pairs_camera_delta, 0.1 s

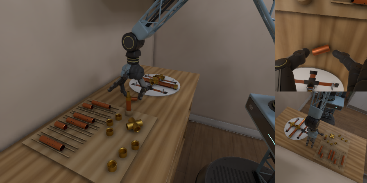R -27 15 823, -3 88 47, -92 -21 34, 64, tips 0 -44 176, 30 125 157, 0 43 178, -30 125 157. Base. Camera 437, 1 -88 -47

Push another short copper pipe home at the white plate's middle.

position x=-2 y=+1 z=-1 rotation rx=-0.4 ry=+16.5 rz=+8.3 grip=-19 thumb thumb_x=+0 thumb_y=+11 thumb_z=+0 index index_x=+0 index_y=-1 index_z=+1 middle middle_x=+0 middle_y=-11 middle_z=+0 ring ring_x=+0 ring_y=+0 ring_z=+1 | base forward=+0 left=+0 turn_left=+0.0
